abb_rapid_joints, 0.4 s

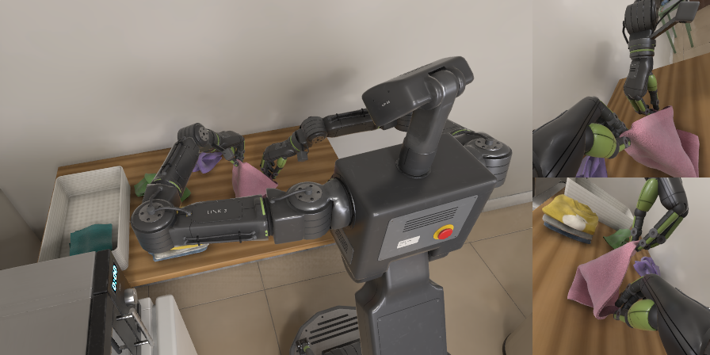R joints 77 6 -90 93 58 -50 34, 423 183 970, -1 12 -99, 48 87 10, 1, tips 14 46 125, 21 64 125, 4 60 127, -12 54 122, -28 56 109. L joints 86 82 -86 110 116 -50 -37, 438 291 1055, 9 -15 -99, -56 81 -17, 0, tips 15 -38 125, 19 -53 126, 3 -49 126, -13 -48 122, -28 -49 109. Torso joints 477. Base. Camera -444 442 1863, 68 -19 -71, -29 -95 -3
T_ROB_R: MoveAbsJ [76.8,5.9,-90.0,92.5,57.8,-49.9,33.7], vmax, fine, tool0;
T_ROB_R: g_MoveTo 1.0;
T_ROB_R: Set_thumb [14.5,45.7,124.7];
T_ROB_R: Set_index [20.5,63.7,125.0];
T_ROB_R: Set_middle [3.9,59.8,127.0];
T_ROB_R: Set_ring [-12.4,54.4,121.7];
T_ROB_R: Set_little [-27.8,56.3,109.4];
T_ROB_L: MoveAbsJ [85.7,81.9,-85.9,110.1,115.8,-49.9,-37.2], vmax, fine, tool0;
T_ROB_L: g_MoveTo 0.0;
T_ROB_L: Set_thumb [14.5,-37.9,125.2];
T_ROB_L: Set_index [19.3,-53.2,126.3];
T_ROB_L: Set_middle [3.4,-49.1,126.2];
T_ROB_L: Set_ring [-12.7,-47.5,121.9];
T_ROB_L: Set_little [-27.7,-49.1,109.2];
Set_torso [477.0];
Set_base [0.0,0.0,0.0];

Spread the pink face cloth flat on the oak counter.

T_ROB_R: MoveAbsJ [79.4,8.5,-86.7,97.4,57.1,-55.1,40.3], vmax, fine, tool0;
T_ROB_R: g_MoveTo 0.2;
T_ROB_R: Set_thumb [16.8,67.1,115.6];
T_ROB_R: Set_index [20.2,53.8,122.1];
T_ROB_R: Set_middle [4.5,48.8,122.6];
T_ROB_R: Set_ring [-12.4,55.1,121.7];
T_ROB_R: Set_little [-27.7,55.8,109.4];
T_ROB_L: MoveAbsJ [88.4,81.9,-83.8,111.3,112.7,-52.1,-28.4], vmax, fine, tool0;
T_ROB_L: Set_thumb [17.5,-62.2,115.1];
T_ROB_L: Set_index [19.4,-37.7,120.1];
T_ROB_L: Set_middle [4.4,-40.5,121.8];
T_ROB_L: Set_ring [-12.7,-47.4,122.0];
T_ROB_L: Set_little [-27.5,-49.4,109.2];
Set_base [-0.1,0.0,0.0];
